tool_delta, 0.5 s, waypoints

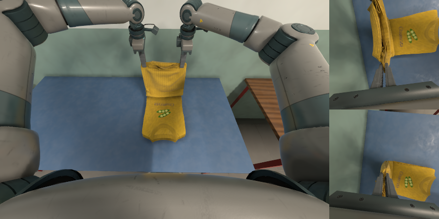R 103 399 590, 0 99 15, 1 15 -99, 9. L -122 397 591, 0 99 14, 1 14 -99, 8. Base. Head 0 56. Camera 712, 0 83 55, 100 0 0

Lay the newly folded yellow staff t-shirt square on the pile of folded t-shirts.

R499671600516500500497 L499671604516500500497 B500500500 E501500
